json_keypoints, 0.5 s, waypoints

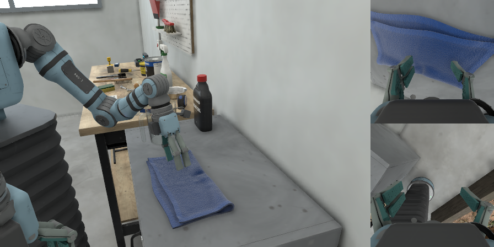R 552 -212 1077, 0 0 -100, 0 -100 0, 120. L 445 305 959, 25 -5 -97, -83 50 -24, 85. Camera 835 -284 1391, -47 79 -41, 87 49 -5
{"right": {"points": [552.4, -212.1, 1196.8, 552.3, -142.2, 1076.8, 552.2, -282.1, 1076.9]}, "left": {"points": [415.0, 310.9, 1074.6, 401.2, 331.3, 946.0, 488.5, 278.9, 971.0]}}

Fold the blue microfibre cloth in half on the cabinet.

{"right": {"points": [552.9, -212.2, 1196.5, 552.8, -142.2, 1076.5, 552.7, -282.2, 1076.5]}, "left": {"points": [426.7, 287.3, 1079.3, 415.3, 284.3, 950.9, 504.5, 269.9, 977.9]}}
